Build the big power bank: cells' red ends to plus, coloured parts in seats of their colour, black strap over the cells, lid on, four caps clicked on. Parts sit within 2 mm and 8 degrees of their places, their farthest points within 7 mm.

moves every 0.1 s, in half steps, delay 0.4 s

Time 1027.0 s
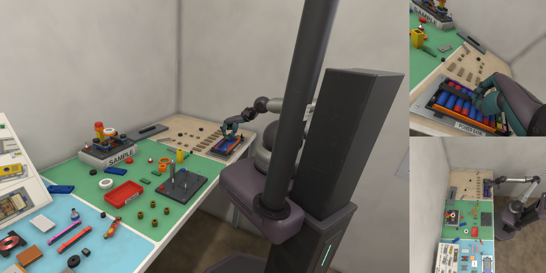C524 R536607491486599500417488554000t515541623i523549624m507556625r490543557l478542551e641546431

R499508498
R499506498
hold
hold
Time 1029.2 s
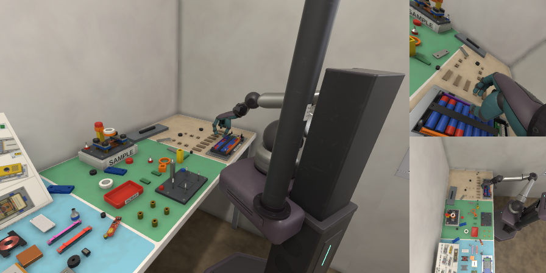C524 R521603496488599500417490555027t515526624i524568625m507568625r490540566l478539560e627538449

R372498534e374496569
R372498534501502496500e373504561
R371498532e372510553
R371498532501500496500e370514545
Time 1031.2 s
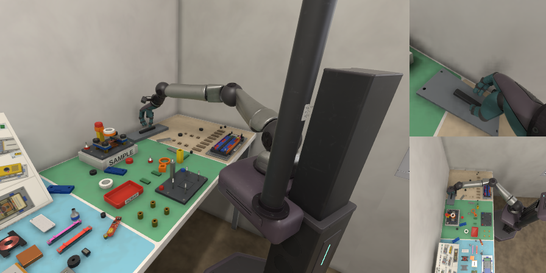C524 R426607522500600500417500556027t515526624i524568625m507568625r490540566l478539560e533549476

R504496501
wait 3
R502512499
R502526499
R502534499
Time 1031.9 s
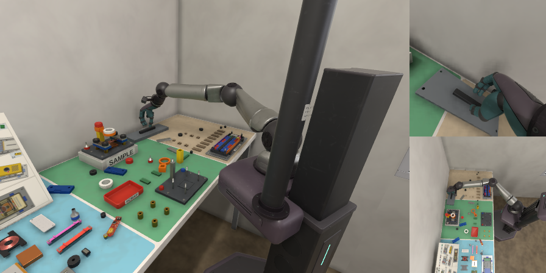C524 R427607522500600500417500556027t515526624i524568625m507568625r490540566l478539560e534549476

R501530497
R501518497
hold
R502500499
hold
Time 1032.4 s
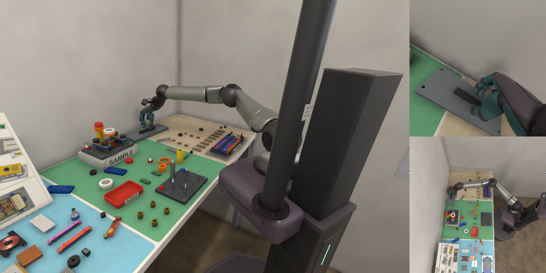C524 R427612522500600500417500556027t515526624i524568625m507568625r490540566l478539560e533551476

hold
Rt500505500i500496500m500495500
hold
Rt500505500i500496500m500495500
Rt500504500i500496500m500495500
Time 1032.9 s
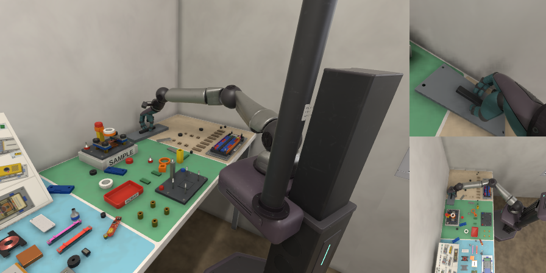C524 R427613522500600500417500556027t515526624i524568625m507568625r490540566l478539560e533551476

Rt500503500i500496500m500495500
Rt500503500i500495500m500495500
Rt500499500i500495500m500501500
Rt500505499i499499500m500498499
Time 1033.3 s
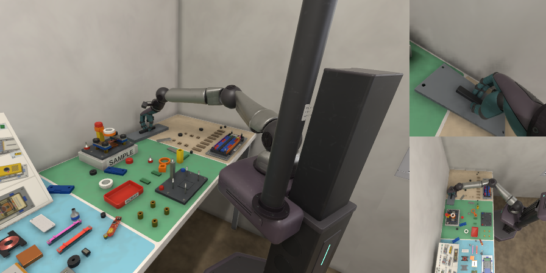C524 R427613522500600500417500556016t515532624i524563625m507562625r490540566l478539560e533551476

Rt501514496i499496498m499494497r500500498l501500498
Rt502522492i498493496m499490495r500500497
Rt502521492i498491496m499490495r500500497l501500497
Ri498490496m499489495r500500497
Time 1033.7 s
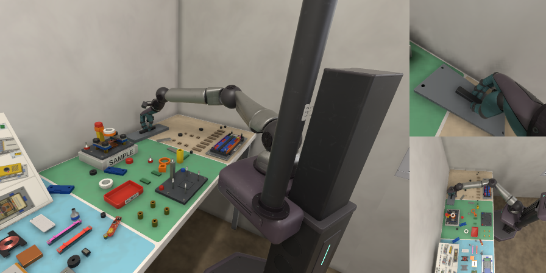C524 R427613522500600500417500556014t515531625i524559626m507560626r490540566l478539560e533551476

R502488499r500500497l501500497
R504472499i499490497r500500497
R516448496r500500497l500500498
R535426491r500501497l500500498e534460507
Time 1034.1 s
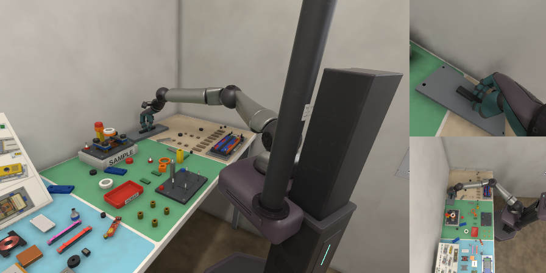C524 R427614522500600500417500556011t515534624i523560625m506560625r490540563l479539557e533552476

R565422487500498500500e572454512
R594432478r500501498l500501498e599450515
R618454474499496498500e626456512
R630474470
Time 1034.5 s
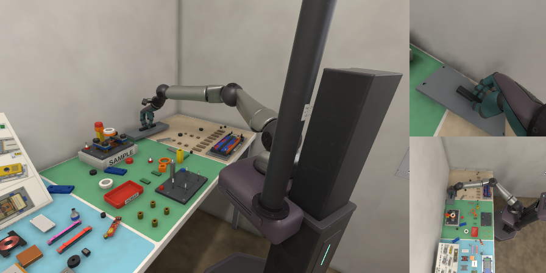C524 R429606522500600500417500556011t515534624i524560625m505559625r490540559l479540554e536547477

R636488470499496498500r499501499l500501499
R635496468498496501500
R637498467498496501500e634480481
R635500468r500501499l500501499e631488474
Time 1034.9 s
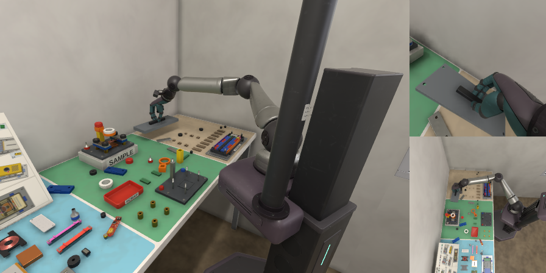C524 R447597518500600501416500555011t515534624i524560625m505559625r490541557l479540552e556538479

R635498468500496500500e628492466
R635498468e625494457
R635498468497496499500e624498449
R635500468497496499500e621504441
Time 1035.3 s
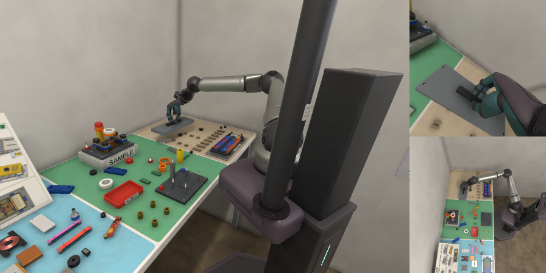C524 R471597513500600500415500553011t515534624i524560625m505559625r490542556l478542551e580534476

R633498469e618508434
R633498469500496500500e616514426
R633498469e611520419
R633500469500496500500e605528413
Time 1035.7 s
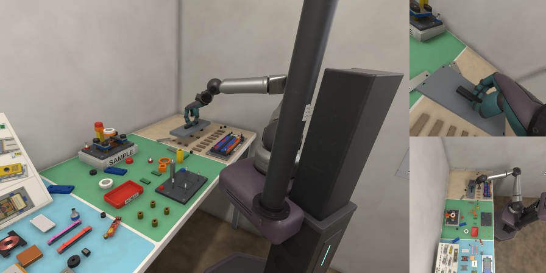C524 R495597507500600500414500551011t515534624i524560625m505559625r490543556l478542551e603533467

R628502471e597532409
R619506471497496499500
R597510475
R570514481
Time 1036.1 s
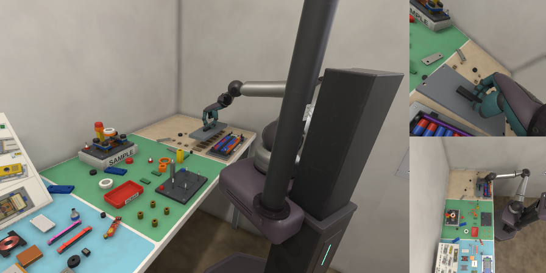C524 R518597502500600501413499549011t515534624i524560625m505559625r490543556l478542551e623536453

R541512489
R519508495t501520493i498489496
hold
hold
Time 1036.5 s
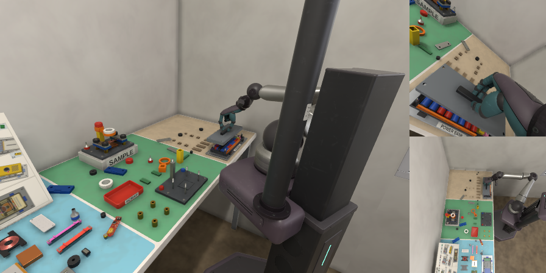C524 R537599498500600500412500548011t515534624i524560625m505559625r490543556l478542551e636541439

hold
hold
hold
R497498497
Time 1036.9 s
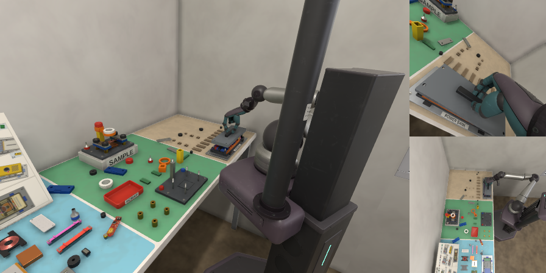C524 R539600497500600500412500548011t514534624i523559625m505559625r490543556l478542551e637542437

R497500497
R497500497
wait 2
R497508499501498502500
R495520498
R496526499501498502500e502524506
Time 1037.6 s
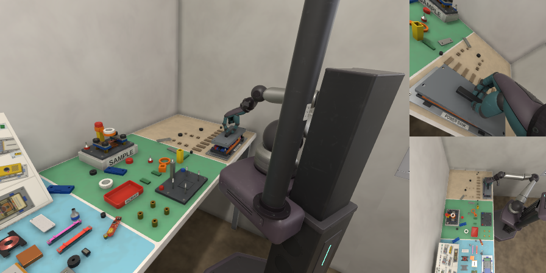C524 R539600497500600499412500548011t514534624i523559625m505559625r490543556l478542551e637542437

R497526499
R499522498
R501520497
R499516498
R499512498
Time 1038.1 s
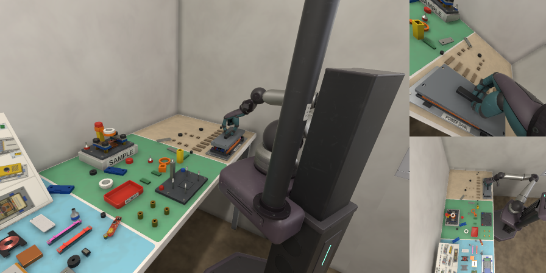C524 R538604497499600500412499547011t514534624i523559625m505559625r490543556l478542551e637545438

R499506498m500490496
hold
hold
hold
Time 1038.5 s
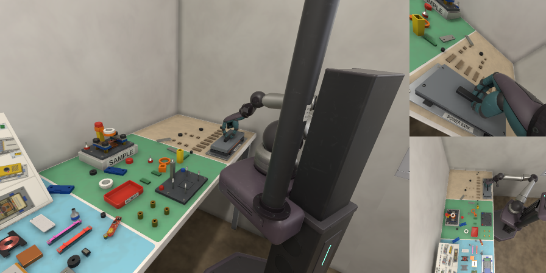C524 R538607497499600500412499547011t514534624i523559625m505559625r490543556l478542551e637546438

R499500498t500510497i499495498m500495498
R499502498t499500500i500499500m500499500
Rt500498500i500502500m500502500
Rt500496500i500504500m500504500
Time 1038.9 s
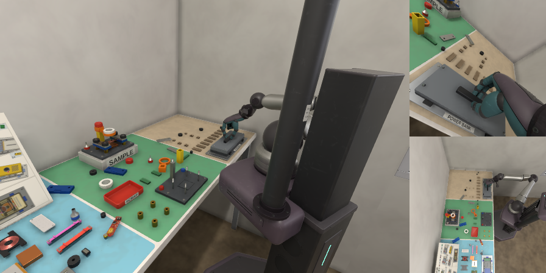C524 R538608497499600500412499547011t514534624i523559625m506559625r490543556l478542551e637546438

Rt501495500i500506500m500507500r500499502l500499501
R499498498r500497503l501497503
R499484498t501498500m500503500r500498506l500499504
R497470497r500499504l500500505
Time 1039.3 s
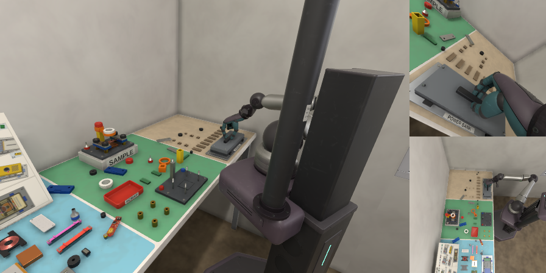C524 R538608497499600500412499547016t514531624i523561625m506561625r490543556l478542551e637546438

R486464490500496500500r500500503l501499504
R468466482500490500500r500500502l501499504e490490514
R439474467500484500500r500500502l501499503e476490534
R416482456500478500500r500500502e465486549
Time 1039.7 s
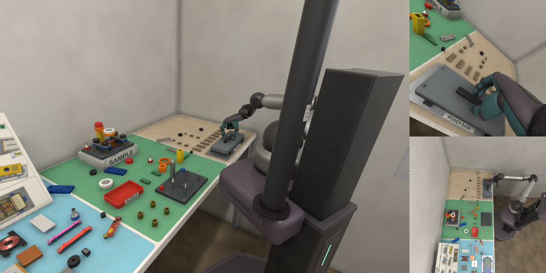C524 R538606497499600500412499547025t515527624i524566625m506567625r490540561l478540555e637545438

R402490446500476500500r500500502e452484560
R395494440500474500500r500500502e443484565
R393498439502474499500e436488570
R393502441500474500500e428488571
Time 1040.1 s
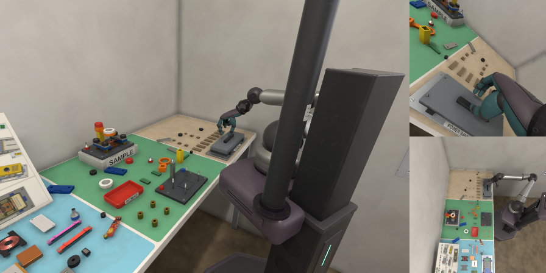C524 R529601493499600500408499539025t515527624i524566625m506567625r490540564l479539559e634543443

R393510441500474500500e420492572
R399520443500474500500e416498569
R411532449500476500500e423510562
R430544459500480500500e434520552
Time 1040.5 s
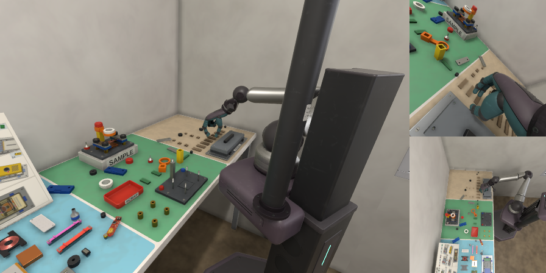C524 R510601482500600500403500524025t515527624i524566625m506567625r490540566l479539560e623540455

R457544475501484502500e457526535
R478538487501490502500e480526520
R494524494501494502500
hold
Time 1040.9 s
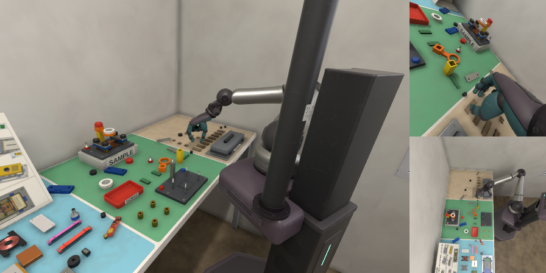C524 R494606474500600500400501510025t515527624i524566625m506567625r490540566l479539560e609541466

hold
hold
hold
hold
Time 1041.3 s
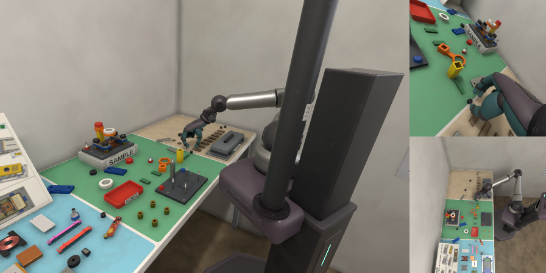C524 R491611472500600500400500505025t515527624i524566625m506567625r490540566l479539560e606544469

hold
R501498497
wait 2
R502514499
R502528499
R500536500
R499530498
R501520497
hold
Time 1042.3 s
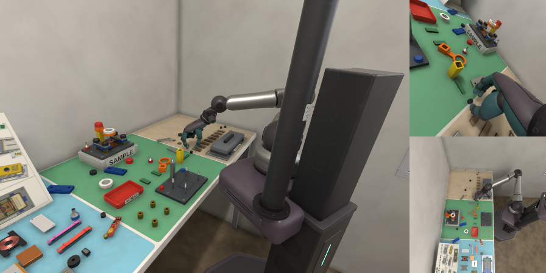C524 R492613472500600500400500505025t515527624i524566625m506567625r490540566l479539560e606545469

hold
hold
Rt500505500i500495500m500495500
hold
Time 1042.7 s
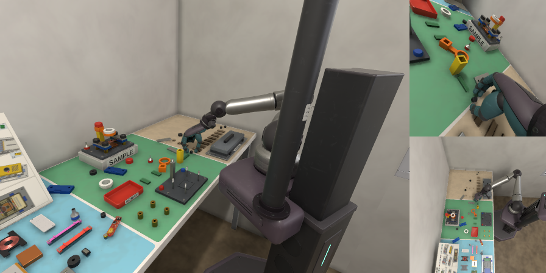C524 R491618472500600500400500504025t515527624i524566625m506567625r490540566l479539560e605546470

Rt500505500i500495500m500495500
Rt500504500i500495500m500495500
Rt500504500i500495500m500495500
Rt500504500i500495500m500495500
Rt500504500i500495500m500494500
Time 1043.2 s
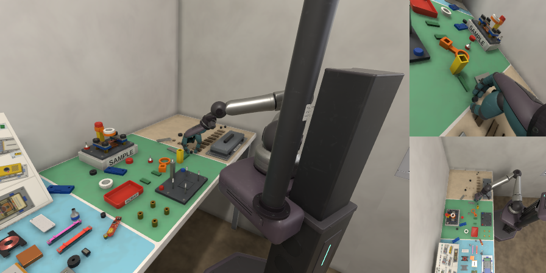C524 R492618472500600500400500504016t515531624i524562625m506562625r490540566l479539560e605546470

Rt500502499i500499499m500499499
Rt500507498i499498499m500498498r500500499l500500499
Rt501511496i499496498m500497497r500500497l500500497
Rt501512496i499495498m500495497l501500497
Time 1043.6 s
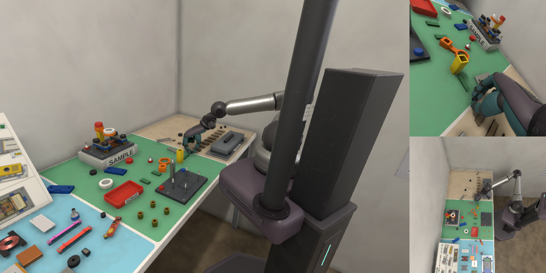C524 R492618472500600500400500504008t515534625i524557626m506557626r490540566l479539560e605546470

R499498498i499494498m500494498r500500497
R499496498r500500497l501501497
R500482500499504498500e497490499
R504464499499510498500r500500497l500500498e504476492
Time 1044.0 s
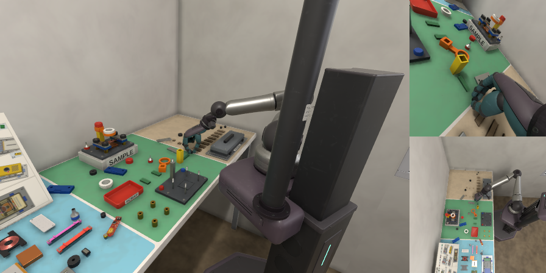C524 R492618472500600500400500504006t516536624i524557625m506557625r490540564l479539558e605546470

R517438500500520500500r500501497l500500498e519454476
R535422502502530499500e536436459
R568428505502538499500e566436436
R594448508500542500500i498494498r500501498l500501498
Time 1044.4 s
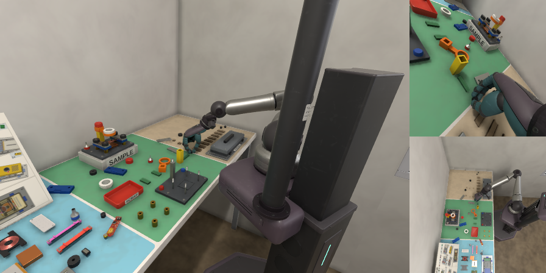C524 R491616472500600500400500506005t516537624i524556625m506556626r490540560l479540554e605545469

R609474507500542500500
R605494507500538500500e580476409
R580510505500530500500m500494497r499502499l500501499e558488432
R553518504500520500500
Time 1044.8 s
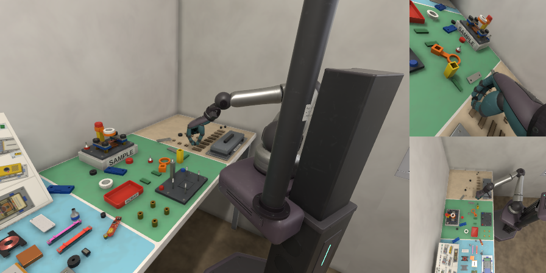C524 R499604473500600500403500524005t516537624i524556625m506556626r490541558l479540553e615534459

R526514501
R511508500500504500500
hold
hold
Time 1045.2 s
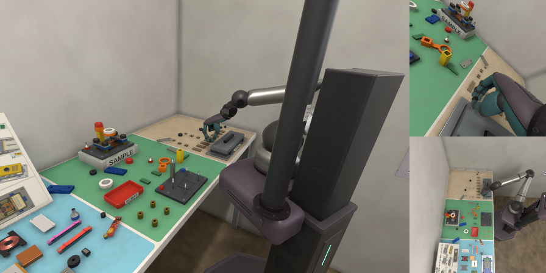C524 R516603475500600500411500545005t516536624i523556625m506556625r490542556l478541551e627531446

hold
R499498498501500504500
R501498497503500508500
R501498497505500509500
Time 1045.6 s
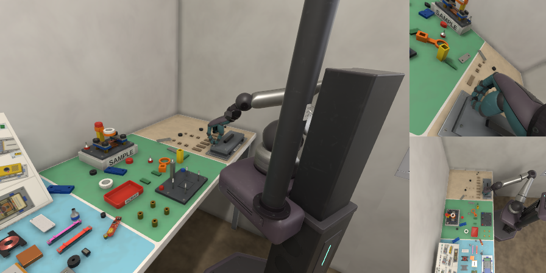C524 R518605475500600500412500548005t516536624i523556625m506556625r490543556l478542551e628531445

R503500497505500509500
R501502497t499510497i499494498
R501506497
R499510498
R499512498
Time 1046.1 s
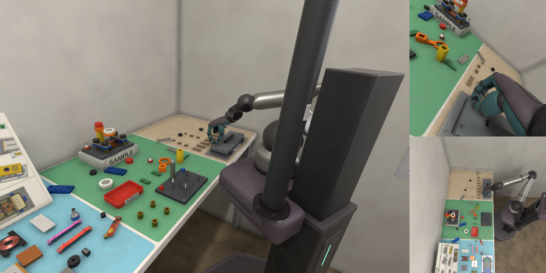C524 R518605475495600502412495547005t516536624i523556625m506556625r490543556l478542551e630533443

R499512498
R500510500
R499508498
hold
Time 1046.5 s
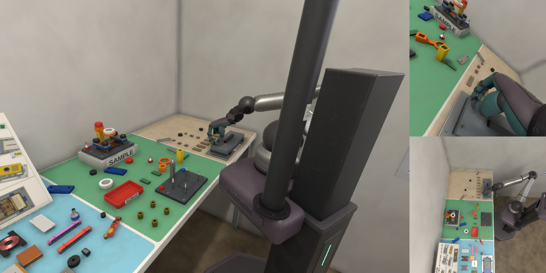C524 R518606475494600503412493547005t515536624i524556625m506556625r490543556l478542551e630534443

hold
hold
Rt500508497i499496498m500496498
R500500500t500503499i500499499m500499499
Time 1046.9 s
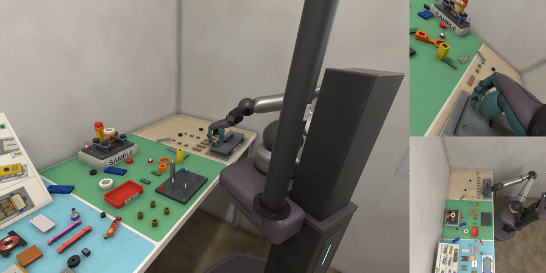C524 R518608475494600503412493547005t515536624i524556625m506556625r490543556l478542551e630534444

Rt500499500i500501500m500501500
R500498500t500497500i500503500m500503500
R498486501496500495500t500495500i500505500m500505500
R493476505493500488500t500491500i500510500m500510500r500498504l500499504
R478476515t500494500i500508500m500507500r500499504l500499503
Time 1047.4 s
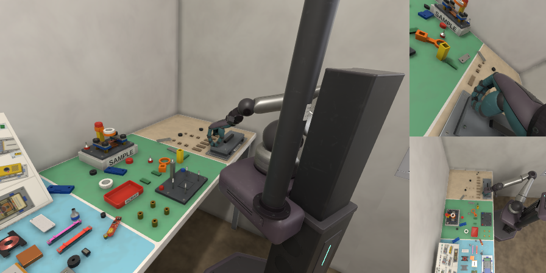C524 R518608475494600503412493547007t515535624i524556625m506557625r490543556l478542551e630534444

R465488521497500492500t500497500i500504500r500498507l501498505e459486540
R471502519l500499502
R484512510r500500504l500500502
R496516501r500500502l500500502
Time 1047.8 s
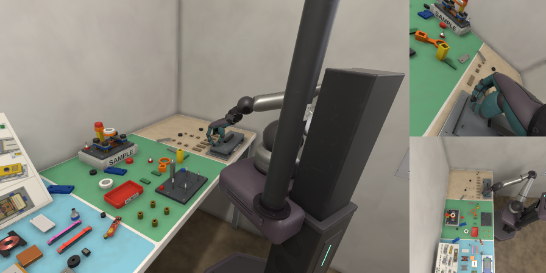C524 R518606475498600500412498548022t515528624i524564625m506565625r490542558l478541553e626530446

R499520498r500500502
R501526497t500500501l501500502
R502530499r500500501
Rr500500501l501500501
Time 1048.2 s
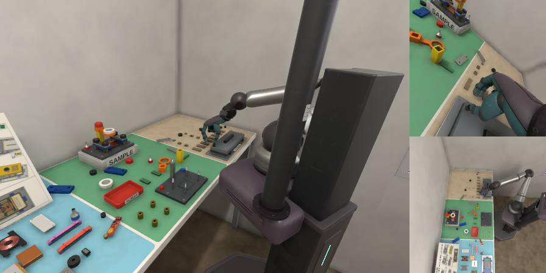C524 R513606478500600500412500547025t515527624i524566625m506567625r490541564l478540556e622530451

hold
Rl500499501
hold
hold
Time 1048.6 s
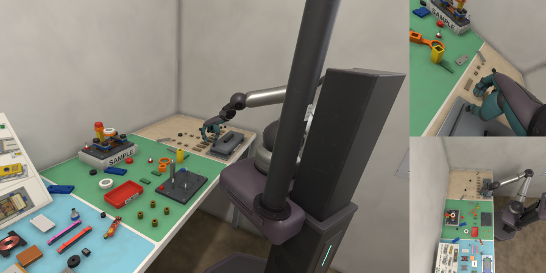C524 R513606478501600500412501547024t514527624i524566625m506567625r490540566l479540558e621530451

R503516501t502500502
R502498499
R501476497501496504500e516504486
R497450491501488504500e517500483
R481424471501480504500e509498490
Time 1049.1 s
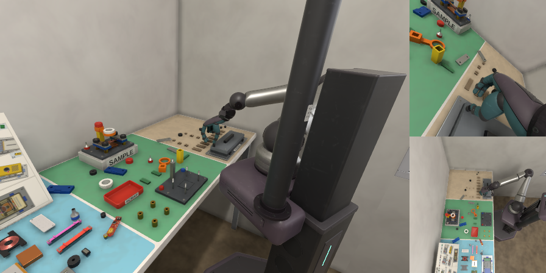C524 R513606478502600499412502547024t514528624i524566625m506567625r490540566l478539559e621530451

R464416449503472501500t499500499e494490502
R444430422501466502500e475488520
R432450406500464500500e457484535
R426474395500464500500e444484546
